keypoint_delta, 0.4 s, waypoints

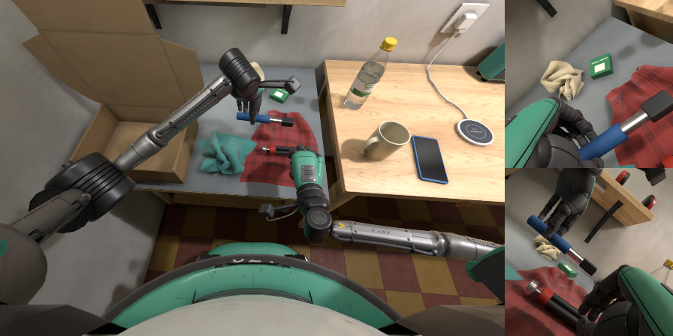R 117 486 273, 1 79 61, 1 -61 79, 3, tips 15 38 124, 21 56 125, 4 56 125, -12 57 121, -28 59 110. L 4 439 396, -2 99 -10, -15 -11 -98, 19, tips 15 -30 125, 21 -63 125, 4 -64 125, -12 -63 121, -28 -61 109. Base. Head 0 55. Camera 542, 0 89 45, 100 0 0

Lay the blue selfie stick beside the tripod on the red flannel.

R495508498506497504506503496i500500500m500499500r500500500l500501500 L549535504505502516499498488t501479493i499512496m500505498r500503499l500501500
